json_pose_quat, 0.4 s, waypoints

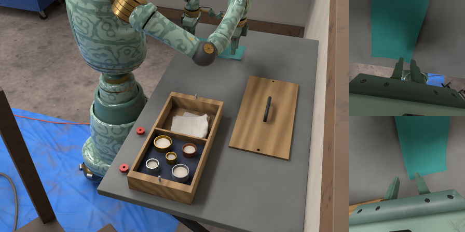R 511 -188 62, 0 0 -100, 57 82 0, 40. L 354 -56 58, 0 0 -100, -57 -82 0, 20. Base. Camera -61 -1474 952, 17 71 -68, 97 -24 -1
{"right": {"position": [0.511, -0.188, 0.062], "rotation": [0.001, -0.299, -0.954, -0.001], "gripper": 0.040}, "left": {"position": [0.354, -0.056, 0.058], "rotation": [0.000, -0.954, 0.301, 0.001], "gripper": 0.020}, "base": [0.000, 0.000, 0.000]}

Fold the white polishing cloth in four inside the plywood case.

{"right": {"position": [0.408, -0.288, 0.097], "rotation": [0.004, -0.255, -0.967, 0.001]}, "left": {"position": [0.354, -0.057, 0.074], "rotation": [0.001, -0.953, 0.301, 0.002]}}
